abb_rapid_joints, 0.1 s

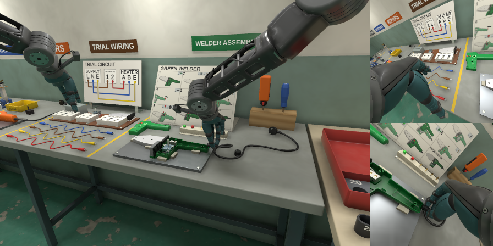R joints -44 13 -35 98 -63 -60 99, 110 -166 48, -5 -9 -99, 85 -53 0, 5, tips 14 37 124, 25 58 126, 6 56 124, -10 43 56. L joints -55 62 -15 130 -28 -44 100, 223 300 195, 5 -14 -99, -97 -25 -1, 96, tips 15 12 123, 21 -106 124, 4 -106 125, -13 -107 122. Torso joints 637. Base. Camera -571 6 399, 93 -10 -36, -13 -99 -4
T_ROB_R: MoveAbsJ [-44.3,13.3,-34.7,98.2,-62.8,-60.2,98.9], vmax, fine, tool0;
T_ROB_R: g_MoveTo 5.0;
T_ROB_R: Set_thumb [14.4,36.8,124.1];
T_ROB_R: Set_index [24.7,57.7,125.9];
T_ROB_R: Set_middle [5.9,56.0,124.2];
T_ROB_R: Set_ring [-10.2,42.7,55.9];
T_ROB_L: MoveAbsJ [-55.4,62.3,-15.0,130.3,-28.5,-44.0,100.2], vmax, fine, tool0;
T_ROB_L: g_MoveTo 96.0;
T_ROB_L: Set_thumb [15.0,12.0,123.1];
T_ROB_L: Set_index [21.1,-105.6,124.2];
T_ROB_L: Set_middle [4.0,-106.2,125.3];
T_ROB_L: Set_ring [-12.6,-106.9,121.5];
Set_torso [637.5];
Set_base [0.0,0.0,0.0];

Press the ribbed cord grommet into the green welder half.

T_ROB_R: MoveAbsJ [-43.9,12.7,-34.7,97.6,-62.8,-60.6,98.3], vmax, fine, tool0;
T_ROB_R: g_MoveTo 0.0;
T_ROB_R: Set_thumb [17.5,59.8,115.1];
T_ROB_R: Set_index [21.5,43.9,120.7];
T_ROB_R: Set_middle [5.5,47.2,119.6];
T_ROB_R: Set_ring [-10.2,42.7,55.8];
